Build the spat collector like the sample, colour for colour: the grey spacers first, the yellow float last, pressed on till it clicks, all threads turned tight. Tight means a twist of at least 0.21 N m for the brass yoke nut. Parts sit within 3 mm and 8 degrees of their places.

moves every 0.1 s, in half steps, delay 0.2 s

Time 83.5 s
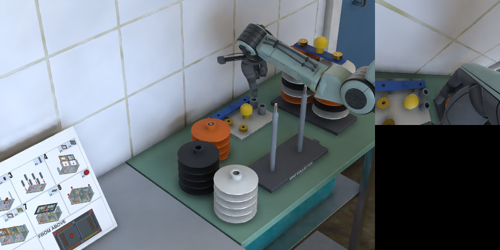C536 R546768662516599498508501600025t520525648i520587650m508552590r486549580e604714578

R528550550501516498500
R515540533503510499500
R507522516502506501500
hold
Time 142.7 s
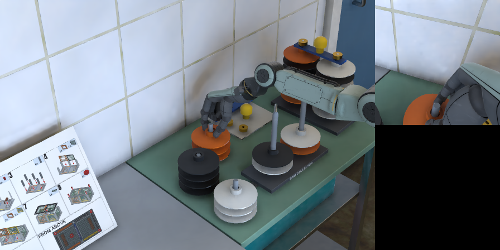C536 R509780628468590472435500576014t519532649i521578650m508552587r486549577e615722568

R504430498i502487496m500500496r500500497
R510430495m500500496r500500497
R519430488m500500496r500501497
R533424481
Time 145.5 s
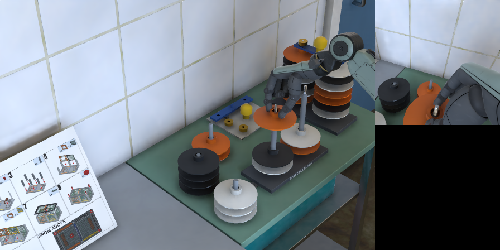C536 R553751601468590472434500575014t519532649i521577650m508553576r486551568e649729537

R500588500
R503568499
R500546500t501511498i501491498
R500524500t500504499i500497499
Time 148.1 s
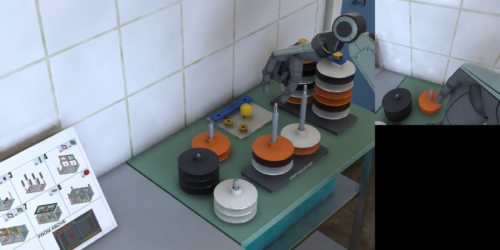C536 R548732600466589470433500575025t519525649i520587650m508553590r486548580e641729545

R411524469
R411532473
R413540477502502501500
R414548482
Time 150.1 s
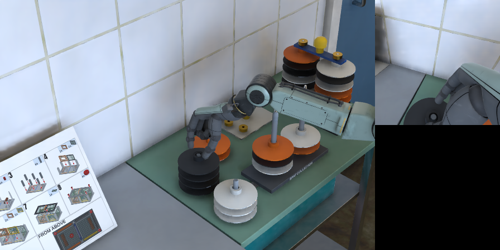C536 R499774591468591472435501576023t519527649i520585650m508553590r486548580e619726553

R500508500t500505500i501494500
Rt500499500i501494500
Rt500501500i500498500
Rt500506498i500495498m500500499r500500499
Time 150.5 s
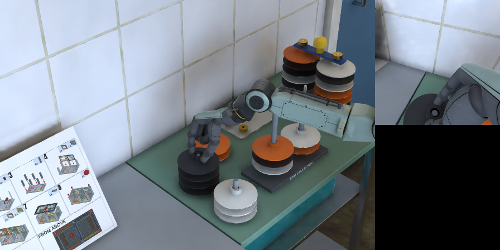C536 R499776591468591472435500576016t519531649i520579651m508553590r486548580e619726553

Rt501513497i501491497m500499496r500500496
R500496500t501515496i502488496
R502474501t501514497i502488497m500500496r500500496
R502450501m500500496r500500497
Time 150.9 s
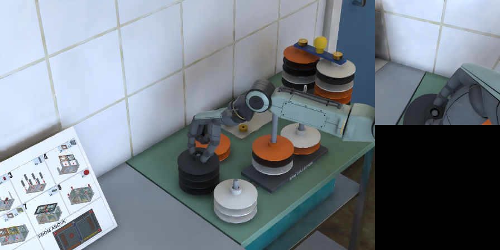C536 R499776591468591472435500576014t519532648i520578650m508552587r486548577e619726553

R509436505m500500496r500500497
R517430511m500500496r500501497
R535428519t502512497m500500496r500501497
R553426528500498500500
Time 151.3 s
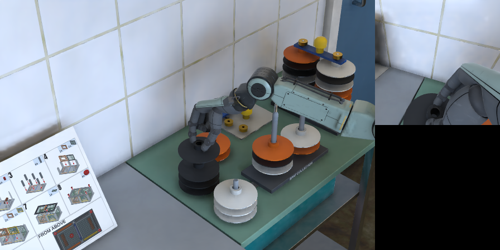C536 R501763592468591472435500576013t519533648i521578650m508552582r486549573e620726553

R562428536m500500496r500501497
R566430541
R568434542
R568436542499496497500m500502498r500501498
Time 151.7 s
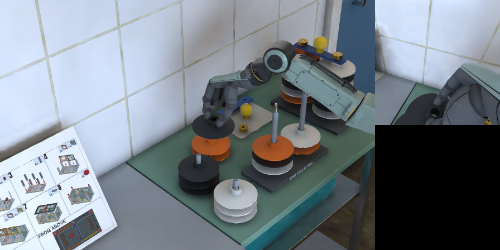C536 R514746600467590473435499576013t519533648i521578650m508552577r486550569e625727554

R569440545
R571442544500496500500
R580450542500496500500
R585460541498496499500
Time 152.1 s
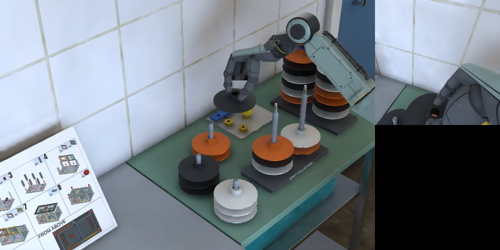C536 R529733609468591472433499574014t519533648i521578650m508554575r486551568e627727557

R592472538498496499500
R597484534499496497500
R599496526499494497500
R600504524
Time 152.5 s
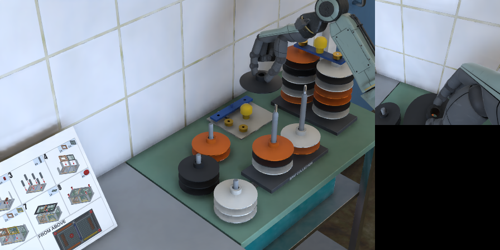C536 R550726618469591471431500573014t519533648i521578650m508554575r486551568e632727559

R597514522498496499500
R590522518498496499500
R569526514
R544528509501498498500
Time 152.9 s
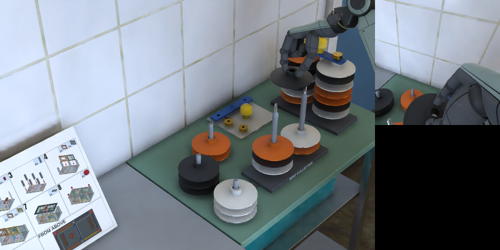C536 R571728622470590470429500571014t519533648i521578650m508554575r486551568e639728556

R520518503
R504506500
hold
R500500500
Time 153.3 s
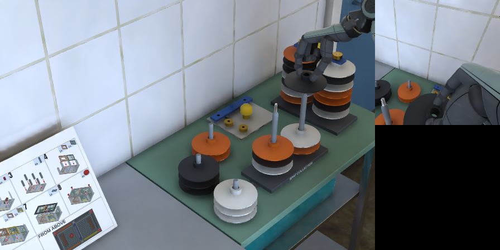C536 R577732623470591470429500570014t519533648i521578650m508554575r486551568e641729554

R500502500
R501514498
R502528497t503512497r500501500
R502536497
R501542498
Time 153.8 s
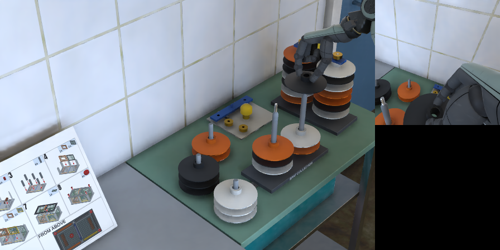C536 R577734623471591470428500570014t519533648i521578650m508554575r486551568e641729552

R500550500
R500560500500500500500
R500578500
R500590500
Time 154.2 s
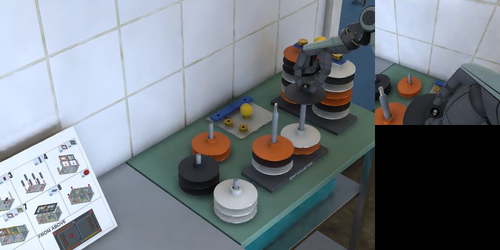C536 R577744623471591470428500570014t521533648i521578650m508554575r486552568e643729547

R501594498
R500588500
R500568500
R501544498t501509498i501490498
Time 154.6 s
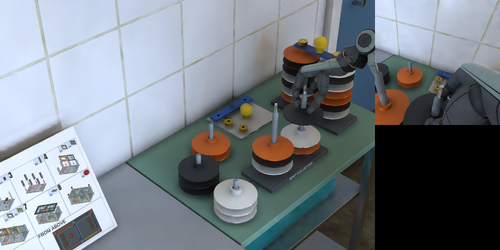C536 R577764623471591469428500570014t521533648i521578650m508554575r486552568e644729542

R501524498t500503499i500497499
R500510500t500499500i500501500
hold
Rt500499500
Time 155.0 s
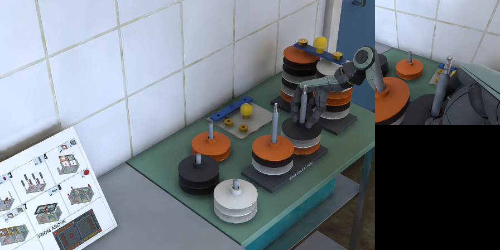C536 R577773623470591470428500570015t520532648i520579650m508554575r486552568e645729541

Ri500501500
Rt501497500i500503500
Rt500493500i499507500m500499504r500498503
Rt500494500m500498508r500499506
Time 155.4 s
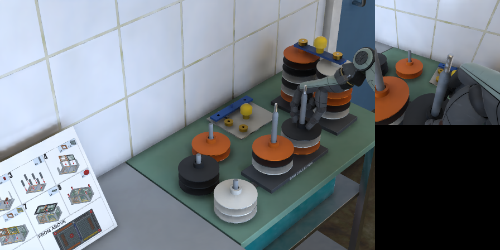C536 R577773623471591470428500570018t520530648i520581650m508554575r486552568e645729541

Rt499497500i499503500m500498509r500499506
R500496500m500499509r500499507
R502480501r500499506
R506466506r500498505
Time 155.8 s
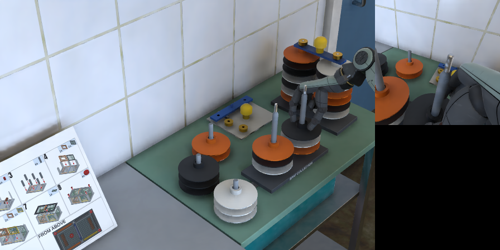C536 R577773623471591470428500570025t520525648i519587650m508552585r486550574e645729541

R511464523m499501502
R515470540
R503478552r500500501
R481486554m500500501
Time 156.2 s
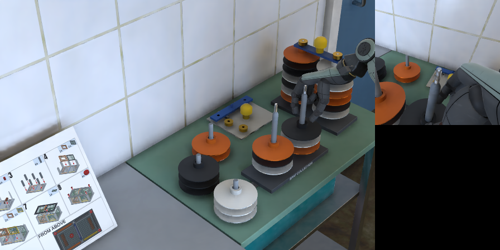C536 R579766628470591470429500570025t520525648i519587650m508552589r486548579e643729545

R448486546500502500500
R421482536
R404482523
R397484511
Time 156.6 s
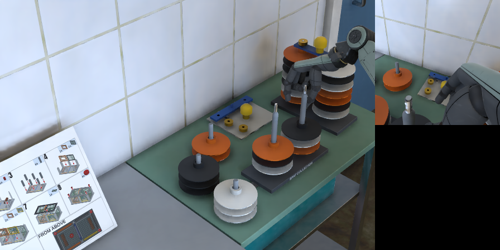C536 R569762638470591470429500570025t520525648i520587650m508552589r486548580e639728558

R394486500
R394486493
R395490487
R396496482
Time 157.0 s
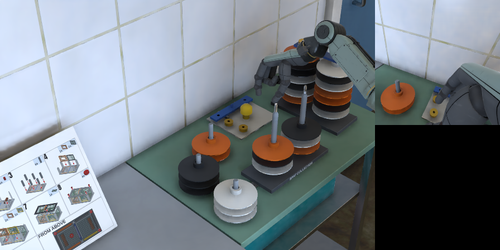C536 R546759639471591470429501570025t520525648i520587650m508552589r486548580e630726566

R395506475
R399514470
R410528468502500501500
R424546467503500499500
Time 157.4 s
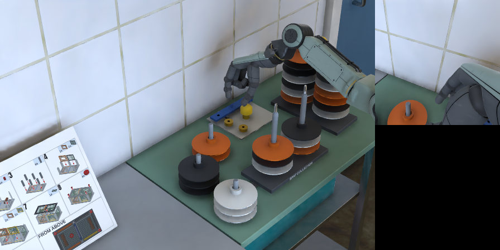C536 R523760634471591470429501570025t520525648i520587650m508552589r486548580e620723570

R443566470
R463578477502500501500
R482572487
R494556494
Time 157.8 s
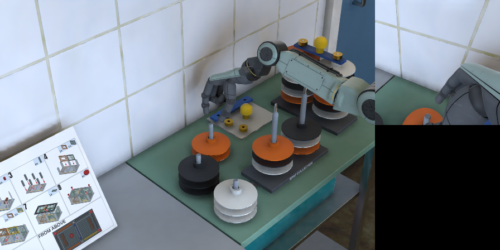C536 R509773628472591470428501570025t520525648i520587650m508552589r486548580e614721570

R500532496
hold
R501502498
hold
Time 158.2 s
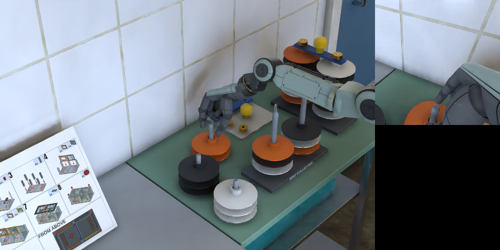C536 R509781628471591471429500570025t520525648i520587650m508552589r486548580e614721570

R500504500
R499518502
R499532502t500501500i500497500
R500534500t500505500i501494500
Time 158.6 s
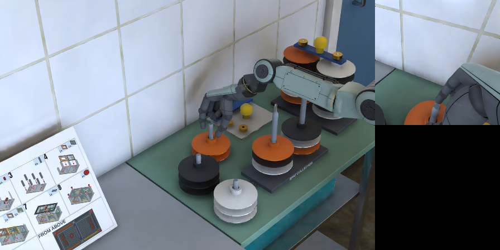C536 R509783628471591471429500570025t520525648i520587650m508552589r486548580e613721570

R500528500i501494500
R500516500i501494500
R502508501t499503500i500494500
Rt499503500i500494500
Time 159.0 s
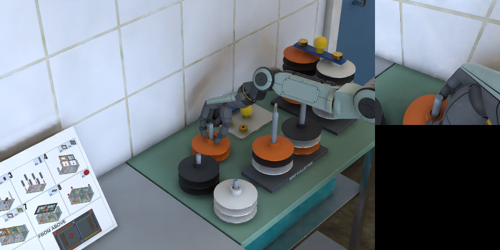C536 R509789628471591471429500570018t520530648i521581650m508552589r486548580e612720571

Rt500504500i500499500
Ri501495498r500500499
Rt501508498i501490497m500500497r500500497
R498496499t501511497i502486496m500500496r500500496
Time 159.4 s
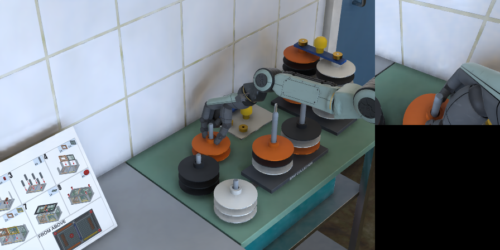C536 R509789628471591471429500570015t520531649i521579651m508552589r486548580e612720571

R498474499t501512497
R500448500t501513497m500500496r500500497
R500428500m500500496r500500497
R500420500m500500496r500500497
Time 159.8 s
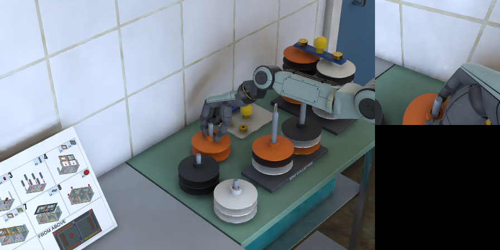C536 R509784628471591471429500570014t520531648i521576650m508553585r486549576e613721570

R500426500500498500500m500500496r500501497
R504432498m500500496r500501497
R516430493498496499500
R527424486498492499500m500500497r500501497
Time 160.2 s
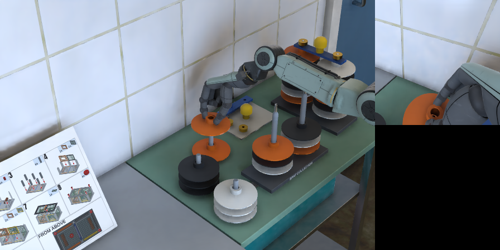C536 R509767628471591471428499570014t520531648i521576650m508553580r486549572e614721569

R539418479500490500500
R545414476501492498500m500501498r500501497
R552418473499492497500
R557420469498492499500
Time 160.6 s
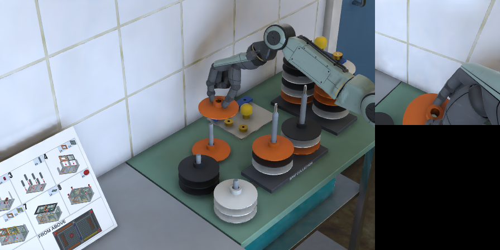C536 R517749623473592471425499566014t520531648i521576650m508553577r486550569e618723567

R562428465498492499500
R566436461
R572448455
R578462450497498501500
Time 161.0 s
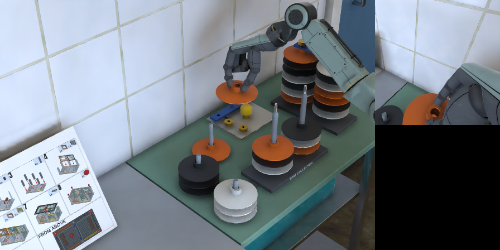C536 R531733616475592470422499563015t520531648i521576650m508554576r486551567e623725564

R582484447
R578504450498500499500
R557520460
R535526474497500498500
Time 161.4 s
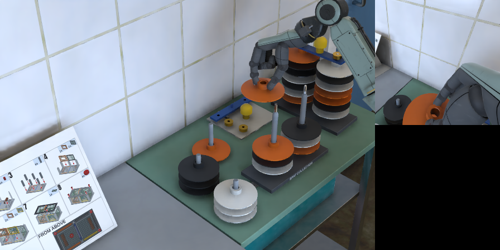C536 R548728604474592470422499563015t520531648i521576650m508554576r486551567e635728554

R516520489
R503508499498500499500
R499502502
hold
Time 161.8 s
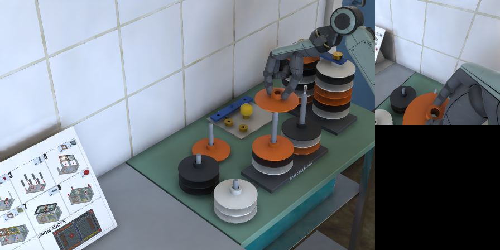C536 R553732601474591468423500563015t520531648i521576650m508554576r486551567e639729548

R501502498
R501512498
R501526498
R500532500
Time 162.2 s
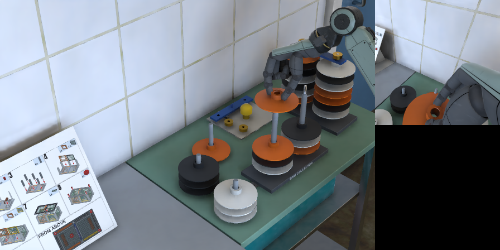C536 R553733601475591468422500563015t520531648i521576650m508554576r486551567e640729548

R500536500
R500540500
R501548498
R501564498
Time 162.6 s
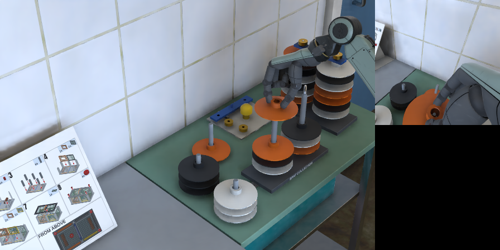C536 R553741601475591468422501563015t520531648i521576650m508554576r486551567e643729544

R500578500
R500580500
R500572500
R503556499
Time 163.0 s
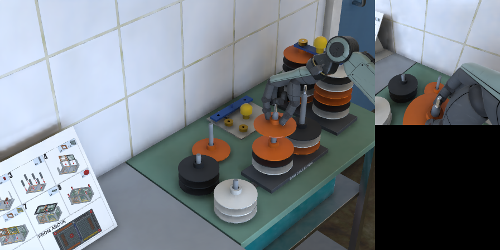C536 R553757601475591468422501563014t520532648i521577650m508554576r486551567e646729540

R501536498t501510498i501491498r500501500
R500520500t500503499i500497499
R500508500t500499500i500501500r500499500
Rr500499500
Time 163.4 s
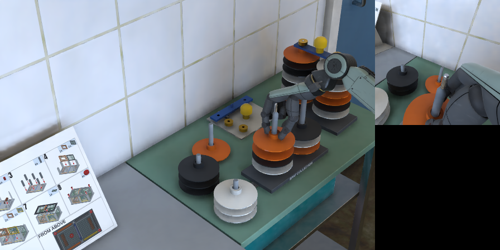C536 R553766601475591468422501563015t520531648i521577650m508554576r486551567e648729538

Rt500499500
Rt500499500i500501500
Rt500497500i500503500
Rt500494500i499508500m500499504r500499503
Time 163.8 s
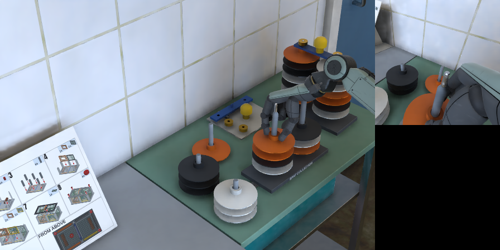C536 R553767601475591468422500563018t520529648i521579650m508554576r486550567e648729538

Rt500495500m500499508r500499506
Rt500498500m500498509r500499506
R500496500m500500507r500499507
R500474500m500500503r500499506
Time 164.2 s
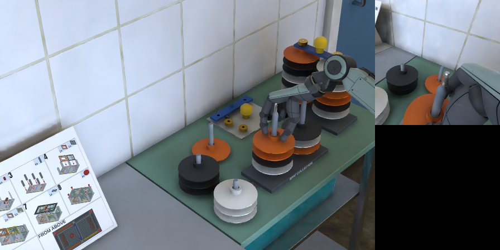C536 R553766601475591468422500563025t519525648i520586650m508552583r486549573e648729538

R500448500m500500503r500499505
R500422500m500500503r500500503
R498406499500498500500
R497400498
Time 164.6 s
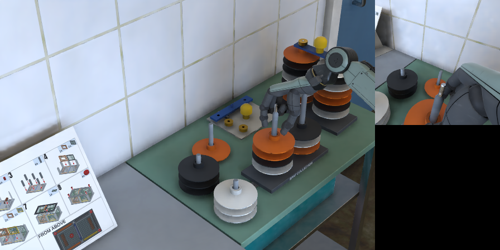C536 R553756601474591469423500563025t520525648i520587650m508552588r487548579e647729539

R494400494
R489414491
R485434486
R480466478
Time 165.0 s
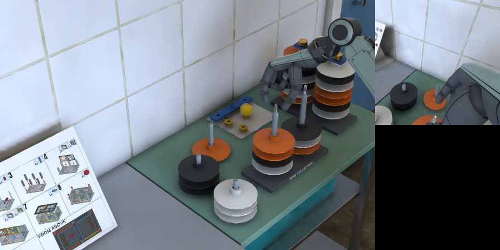C536 R552735599474592469422500563025t520525648i520587650m508552589r487548579e641729546

R476498474
R467528463
R460552451
R457564445
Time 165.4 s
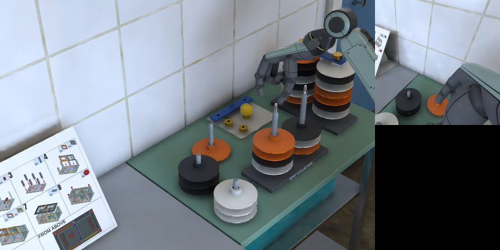C536 R546733593475592468422500563025t520525648i520587650m508552589r487548579e640729547

R454568441
R452568437
R451566434
R454564434
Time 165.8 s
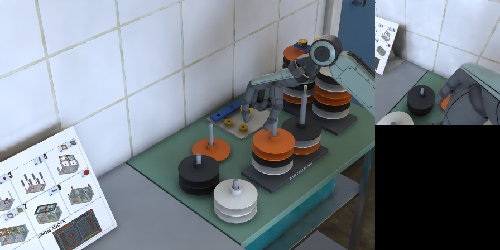C536 R536747580475592468422501562025t520525648i520587650m508552589r487548579e645729542

R457566436
R464574445
R471580456
R484570473499502502500
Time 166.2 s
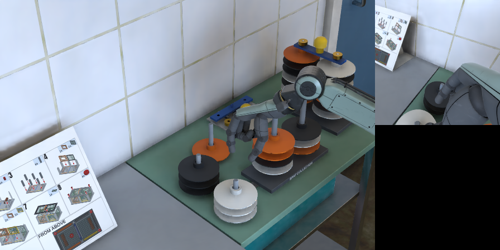C536 R526763567475592468422501563025t520525648i520587650m508552589r487548579e646729542

R494554487
R499530497
R502510501
hold
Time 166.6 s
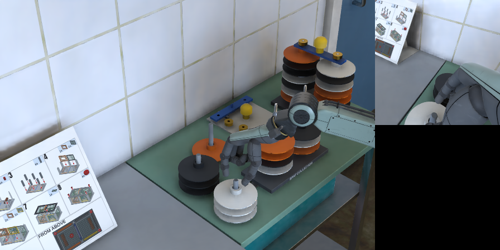C536 R524774563475591468422501563025t520525648i520587650m508552589r487548579e647729542

hold
R500516500
R500532500t500501500i500498500
R500534500t500505500i500495500
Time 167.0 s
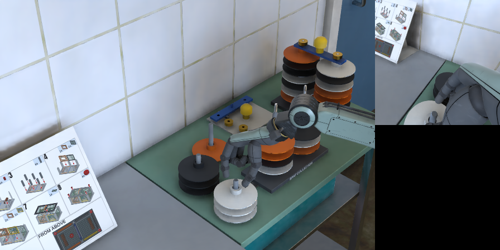C536 R524776563475591468422500563025t520525648i520587650m508552589r487548579e647729541

R499528502i500495500
R499518502t500504500i500494500
R500508500t500504500i501494500
Ri501494500
